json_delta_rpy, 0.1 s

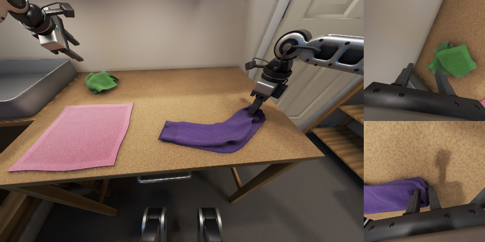R 454 -265 124, -5 5 -100, 68 -73 -6, 19. L 642 409 266, 66 6 -74, -71 -25 -66, 55. Base. Head 0 47. Camera 119 0 423, 68 0 -73, 0 -100 0

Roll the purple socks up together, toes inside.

{"right": {"position": {"x": -1.8, "y": 1.7, "z": -0.3}, "grip": 0.11}}
